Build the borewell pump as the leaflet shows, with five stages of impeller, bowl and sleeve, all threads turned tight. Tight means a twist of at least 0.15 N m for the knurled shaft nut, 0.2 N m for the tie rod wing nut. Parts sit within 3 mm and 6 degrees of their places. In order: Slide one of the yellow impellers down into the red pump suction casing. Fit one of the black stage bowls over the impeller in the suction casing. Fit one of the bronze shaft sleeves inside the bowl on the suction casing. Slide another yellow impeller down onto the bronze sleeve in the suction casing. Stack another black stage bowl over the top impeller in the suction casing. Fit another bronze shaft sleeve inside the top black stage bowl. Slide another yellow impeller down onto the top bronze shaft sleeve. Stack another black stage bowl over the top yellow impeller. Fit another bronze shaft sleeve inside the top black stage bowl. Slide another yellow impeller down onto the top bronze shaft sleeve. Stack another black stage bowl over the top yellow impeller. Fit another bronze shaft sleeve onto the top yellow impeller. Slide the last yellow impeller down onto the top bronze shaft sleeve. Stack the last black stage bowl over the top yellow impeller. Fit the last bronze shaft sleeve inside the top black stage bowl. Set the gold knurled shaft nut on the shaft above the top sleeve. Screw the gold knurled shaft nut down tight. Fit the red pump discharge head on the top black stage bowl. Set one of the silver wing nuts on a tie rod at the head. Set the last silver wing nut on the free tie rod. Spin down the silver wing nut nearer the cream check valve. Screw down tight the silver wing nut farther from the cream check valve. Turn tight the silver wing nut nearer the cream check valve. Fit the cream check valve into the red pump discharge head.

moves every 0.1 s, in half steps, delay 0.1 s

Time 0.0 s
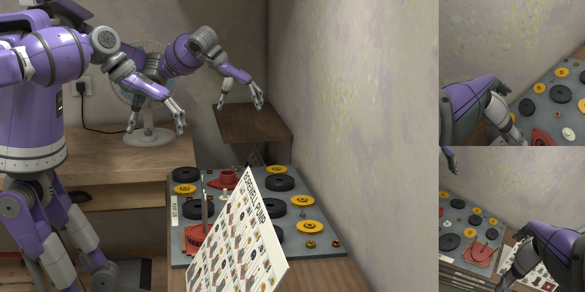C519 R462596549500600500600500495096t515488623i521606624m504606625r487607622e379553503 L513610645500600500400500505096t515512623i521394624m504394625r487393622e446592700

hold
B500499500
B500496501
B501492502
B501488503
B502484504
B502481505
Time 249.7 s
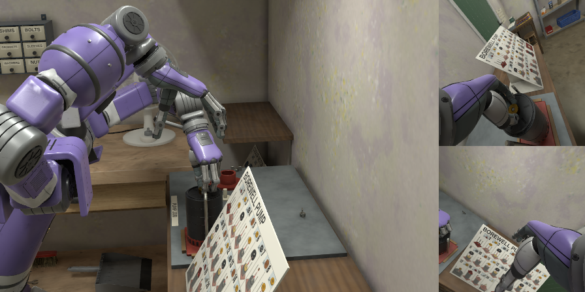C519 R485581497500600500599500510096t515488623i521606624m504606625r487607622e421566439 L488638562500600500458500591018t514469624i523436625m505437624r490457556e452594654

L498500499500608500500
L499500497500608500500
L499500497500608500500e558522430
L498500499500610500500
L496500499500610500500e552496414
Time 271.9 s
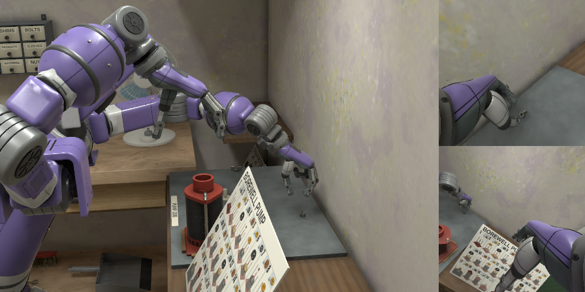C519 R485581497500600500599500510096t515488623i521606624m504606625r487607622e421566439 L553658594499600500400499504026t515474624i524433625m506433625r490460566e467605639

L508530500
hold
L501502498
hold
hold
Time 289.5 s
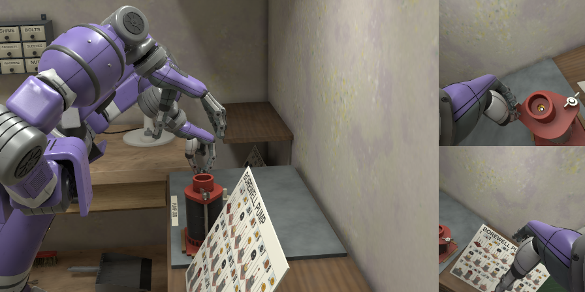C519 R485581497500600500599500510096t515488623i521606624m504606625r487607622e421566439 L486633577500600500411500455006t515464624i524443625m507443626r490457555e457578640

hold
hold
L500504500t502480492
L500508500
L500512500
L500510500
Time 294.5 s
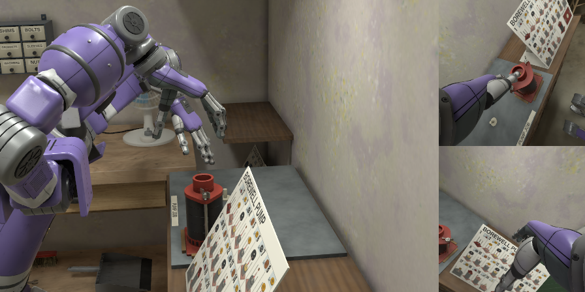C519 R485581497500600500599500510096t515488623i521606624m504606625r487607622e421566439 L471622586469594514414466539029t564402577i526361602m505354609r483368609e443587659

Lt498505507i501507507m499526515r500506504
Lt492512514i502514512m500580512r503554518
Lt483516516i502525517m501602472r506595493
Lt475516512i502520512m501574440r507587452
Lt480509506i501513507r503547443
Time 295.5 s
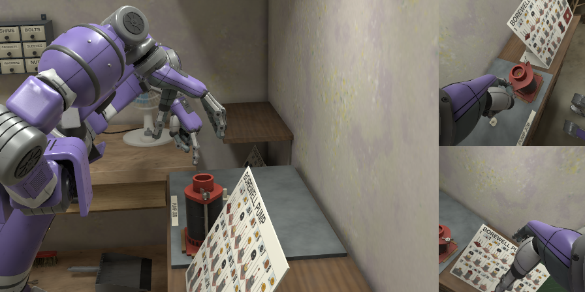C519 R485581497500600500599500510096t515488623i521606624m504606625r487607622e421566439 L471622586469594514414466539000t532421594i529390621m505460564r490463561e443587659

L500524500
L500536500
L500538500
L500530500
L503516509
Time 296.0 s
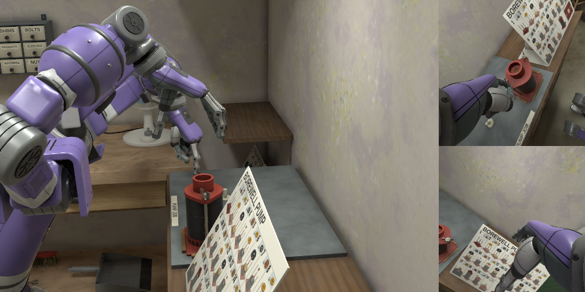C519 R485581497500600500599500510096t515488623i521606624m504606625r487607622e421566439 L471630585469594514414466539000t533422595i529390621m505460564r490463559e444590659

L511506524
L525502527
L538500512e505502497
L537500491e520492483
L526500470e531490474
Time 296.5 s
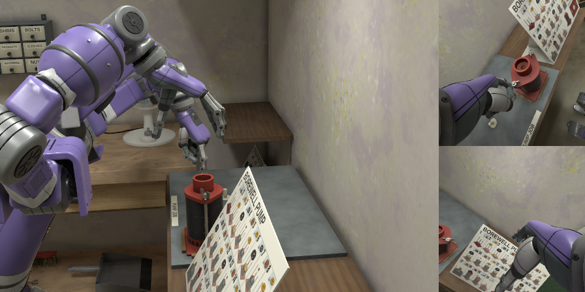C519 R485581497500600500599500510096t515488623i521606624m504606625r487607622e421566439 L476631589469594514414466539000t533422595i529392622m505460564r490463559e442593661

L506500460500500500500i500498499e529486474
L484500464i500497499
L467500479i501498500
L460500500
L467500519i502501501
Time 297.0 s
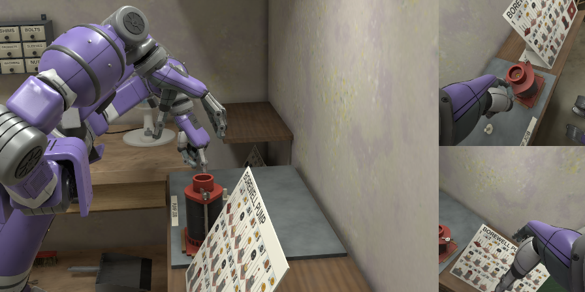C519 R485581497500600500599500510096t515488623i521606624m504606625r487607622e421566439 L474631582469594514414466539000t533422595i528387620m505460564r490463559e448590656

L482500536i502501501
L504500539
L526500531
L540500513i498501500
L542500488i497500499
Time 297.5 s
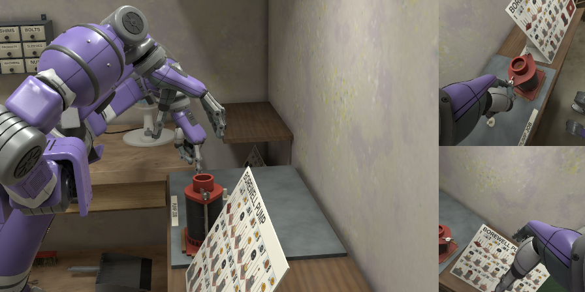C519 R484581497500600500599500510096t515488623i521606624m504606625r487607622e421566439 L474631589469594514415466539000t533422595i531392623m505460564r490463559e442592661

L527500469i497498498
L506500460i498498499
L484500465i500497498e516484482
L465500478e499484496
L460500500i502499499
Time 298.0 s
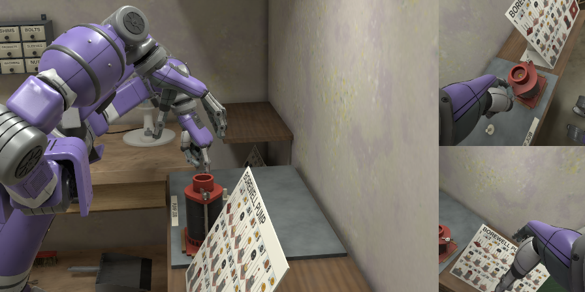C519 R485581497500600500599500510096t515488623i521606624m504606625r487607622e421566439 L476631582469594514414466539000t533422595i526389621m505460564r490463559e448590656

L468500523i503499500
L485500535i502502501
L506500540i500504502
L528500530i498502501
L542502513i497501501
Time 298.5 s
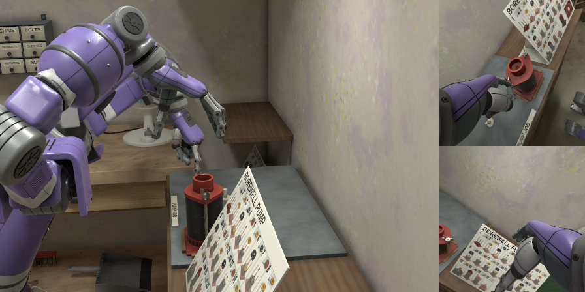C519 R484581497500600500599500510096t515488623i521606624m504606625r487607622e421566439 L472631588469594514415466539000t533422595i531390621m505460564r490463559e442592661

L539502489i498500500
L527500469i498498500
L504500459
L482500465i500497499
L466500481e500486494
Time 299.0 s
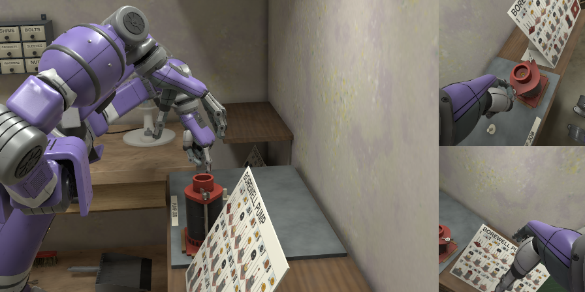C519 R485581497500600500599500510096t515488623i521606624m504606625r487607622e421566439 L478631583469594514414466539000t533422595i527391622m505460564r490463559e448591657

L460500502i501499499
L468498523i502501500
L486500538
L509500538
L529500528i498502501
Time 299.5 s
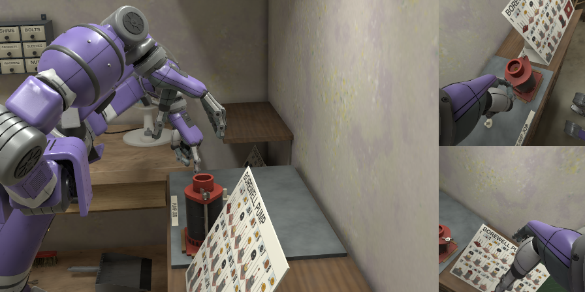C519 R484581497500600500599500510096t515488623i521606624m504606625r487607622e421566439 L471631587469594514415466539000t533422595i532388620m505460564r490463559e443591660

L537500509i497502501
L536500486
L526502479i498499500
L511502487
L502500494i501497499
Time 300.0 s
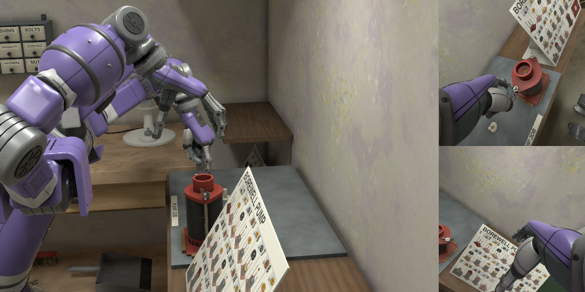C519 R485581497500600500599500510096t515488623i521606624m504606625r487607622e421566439 L479631587469594514414466539000t533422595i527393622m505460564r490463559e446592659

Li501497499
L500500500i501497499
Li501497499
Li502497499
L499500491
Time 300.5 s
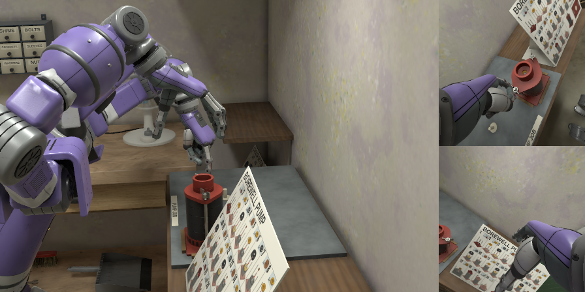C519 R485581497500600500599500510096t515488623i521606624m504606625r487607622e421566439 L479631586469594514414466539000t533422595i528390622m505460564r490463559e446592658

L495500477
L486500471
L476500478e502484492
L466500494i502499500
L467498513i502500500
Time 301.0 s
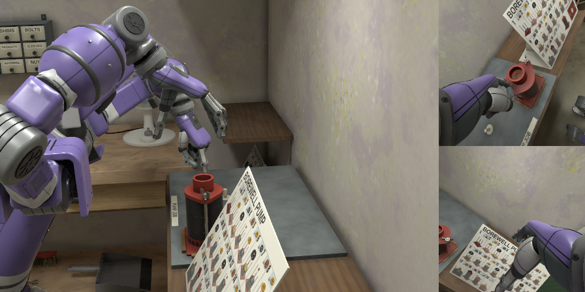C519 R485581497500600500599500510096t515488623i521606624m504606625r487607622e421566439 L475631581469594514414466539000t533422595i529387620m505460564r490463559e448590656

L477498526i501503501
L494500534
L500496525i499505501
L498488506
L501472484i497503501
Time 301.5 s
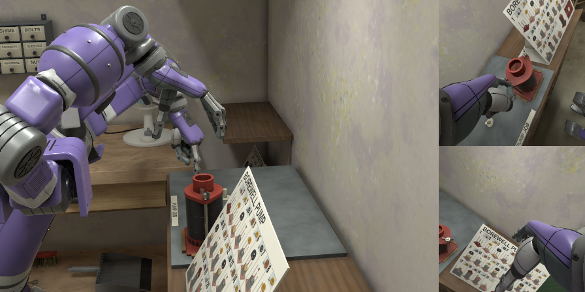C519 R485581497500600500599500510096t515488623i521606624m504606625r487607622e421566439 L471631587469594514415466539000t533422595i532390621m505460564r490463559e442591661

L508452467i497502501
L519456447i499500500
L530476424i500499500
L538494407e564470424
L536502404i500499500e559470414
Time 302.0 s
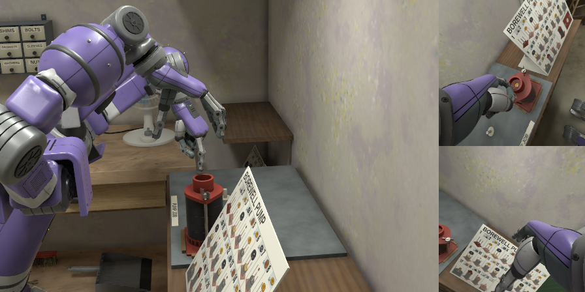C519 R485581497500600500599500510096t515488623i521606624m504606625r487607622e421566439 L476622573469594514415466539000t533422595i529391621m505460564r490463559e451584650

L530512419
L521530446
L511542470
L506540489
L497530491
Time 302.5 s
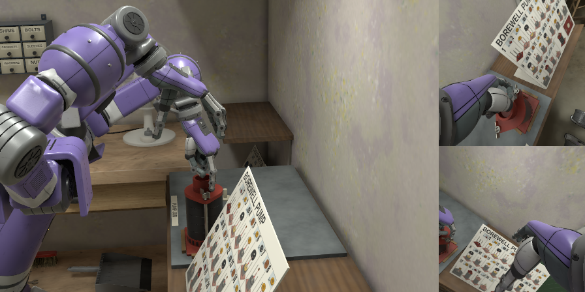C519 R485581497500600500599500510096t515488623i521606624m504606625r487607622e421566439 L482629557469594514415465539000t533422595i529390621m505460564r490463559e463582635

L488514477
L477502474
L464498487
L464500508
L471500526
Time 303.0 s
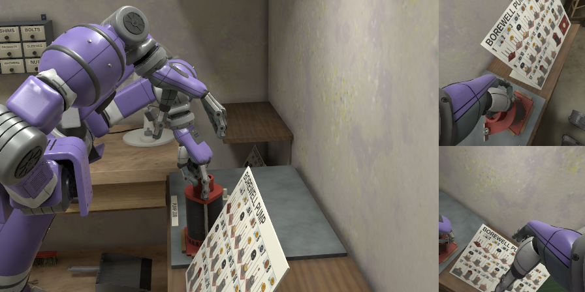C519 R485581497500600500599500510096t515488623i521606624m504606625r487607622e421566439 L476631553469594514414466539000t533422595i528388621m505460564r490463559e465583632

L489500536i501503501e479500533
L511500537
L530500526i498503501
L539500508i498500500
L535500488i498498500
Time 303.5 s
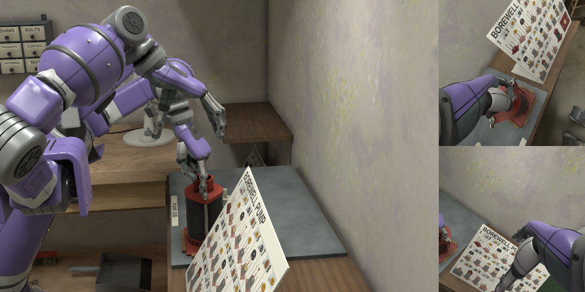C519 R484581497500600500599500510096t515488623i521606624m504606625r487607622e421566439 L477631561469594514415466539000t533422595i530394622m505460564r490463559e461584639

L522500469i498497499
L504500461i499497499
L484500464i500497499
L469500480i501498499
L460500500i502499499
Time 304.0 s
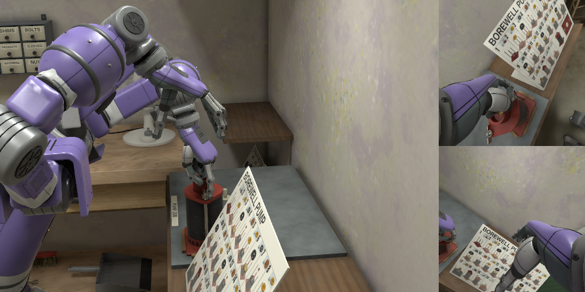C519 R485581497500600500599500510096t515488623i521606624m504606625r487607622e421566439 L479631553469594514414466539000t533422595i527389621m505460564r490463559e465583632

L467500519
L483500534i502502501e479498533
L503500537i501502501
L523500534i499502501
L536500518i498502501
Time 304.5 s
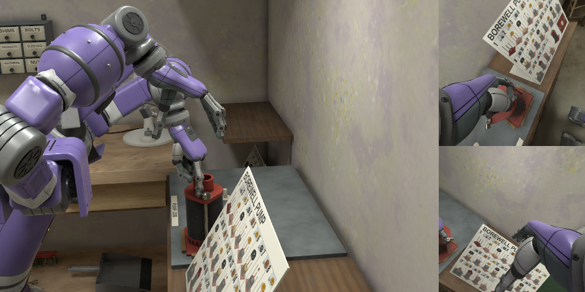C519 R484581497500600500599500510096t515488623i521606624m504606625r487607622e421566439 L474631559469594514415466539000t533422595i532390621m505460564r490463559e462583637

L541502496i497500500
L531502474i497497499
L512500462i498495499
L491500463i500496499
L472500475i501497499
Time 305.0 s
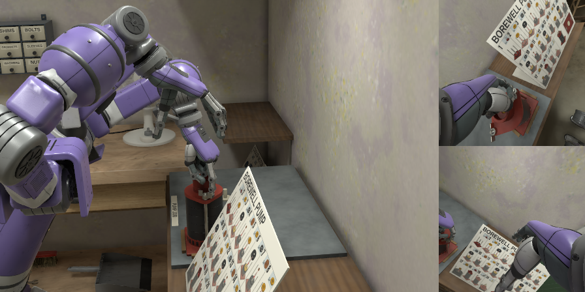C519 R485581497500600500599500510096t515488623i521606624m504606625r487607622e421566439 L481631555469594514414465539000t533422595i527390622m505460564r490463559e464584634

L465500491i502498499
L465500512
L476500530i502501500
L494498538e479500533
L515500534i499504501
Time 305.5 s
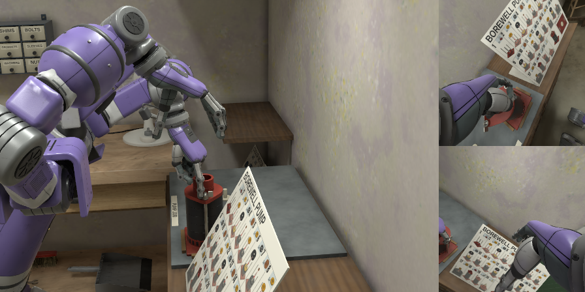C519 R485581497500600500599500510096t515488623i521606624m504606625r487607622e421566439 L474631557469594514414466539000t533422595i532386620m505460564r490463559e463583635

L534500525i497504502
L541500504i497502501
L537500482i497499500
L519502466i498497499
L497502461i499496499
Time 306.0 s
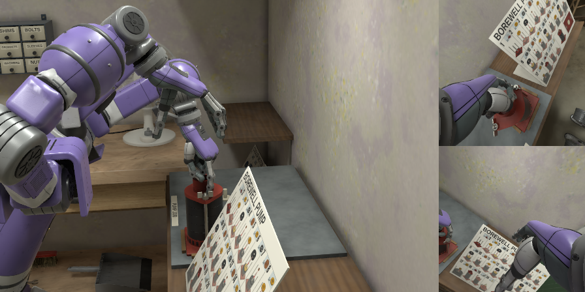C519 R485581497500600500599500510096t515488623i521606624m504606625r487607622e421566439 L481631558469594514415466539000t533422595i528394623m505460564r490463559e463584637

L478500470i501496499
L465498485
L465500504i502499499
L474500523i502501500
L483500528i502503501
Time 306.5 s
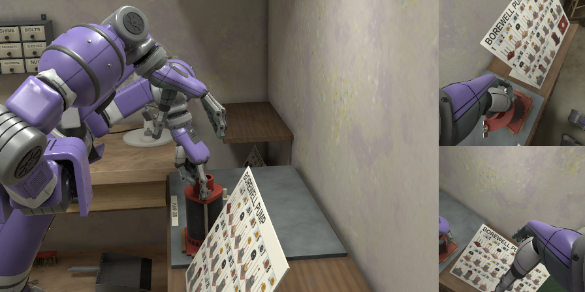C519 R485581497500600500599500510096t515488623i521606624m504606625r487607622e421566439 L475631554469594514414466539000t533422595i528386620m505460564r490463559e465583632

L493500517
Li498504502
hold
Li498503501
hold
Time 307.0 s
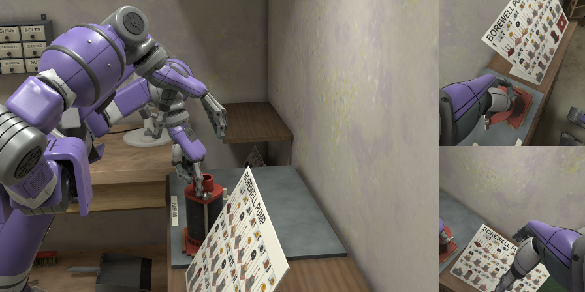C519 R485581497500600500599500510096t515488623i521606624m504606625r487607622e421566439 L474631557469594514414466539000t533422595i530389621m505460564r490463559e463583636

Li498502500
hold
hold
Li498502501
L504500508
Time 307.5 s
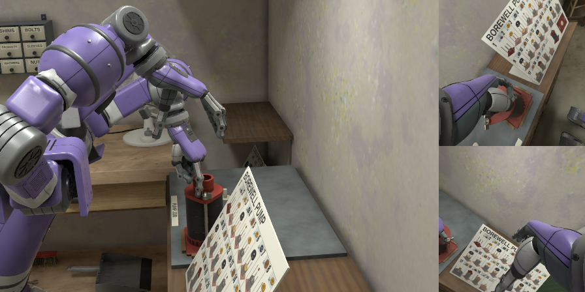C519 R485581497500600500599500510096t515488623i521606624m504606625r487607622e421566439 L474631557469594514415466539000t533422595i529391621m505460564r490463559e463583636

L512500521e488500517
L522500524i499500500
L531500514
L534500498
L527500479
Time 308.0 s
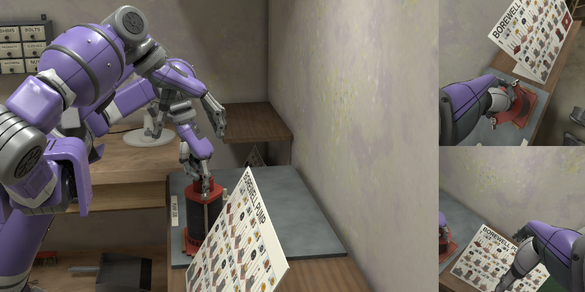C519 R485581497500600500599500510096t515488623i521606624m504606625r487607622e421566439 L479631561469594514415466539000t533422595i528394622m505460564r490463559e461584639

L514500469i500497499
L498500466i501497499
L493496477i502496499
L498488493
L506474502i503497499
